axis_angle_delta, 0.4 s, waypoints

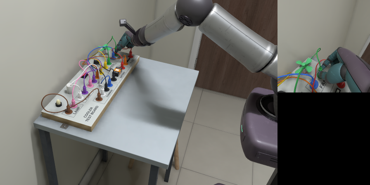R 712 -297 879, 59 6 -81, 25 -96 12, 0, tips 15 38 125, 16 57 126, 7 45 63, -10 43 56, -22 41 51. Base. Camera 288 787 1534, 22 -76 -61, -94 -32 7

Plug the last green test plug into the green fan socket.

position: -0.1 -0.1 -0.7; rotation: -0.25 -0.87 0.43 0.1; gripper: 0.1; thumb: 0.1 1.8 -0.6; index: 0.3 -1.8 -0.7; middle: 0.0 0.0 0.0; ring: 0.0 0.0 0.0; little: 0.0 0.1 0.1
base: 0.0 0.0 0.0
